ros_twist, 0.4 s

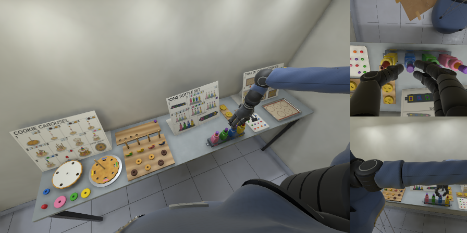R 551 -559 146, 0 0 -100, -7 100 0, 24, tips 0 -24 177, 15 23 178, -15 23 178. Base. Head -15 50. Camera 138 -21 885, 61 -16 -77, -26 -97 0

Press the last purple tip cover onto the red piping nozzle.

twist: {linear: {x: 0.007, y: 0.009, z: 0.040}, angular: {x: 0.00, y: 0.00, z: 0.00}}
gripper: {position: 0.024}
thumb: {thumb_x: 0.000, thumb_y: 0.000, thumb_z: 0.000}
index: {index_x: 0.000, index_y: 0.000, index_z: 0.000}
middle: {middle_x: 0.000, middle_y: 0.000, middle_z: 0.000}
cmd_vel: {linear: {x: 0.000, y: 0.000}, angular: {z: 0.000}}
head: {pan: 0.00, tilt: 0.00}
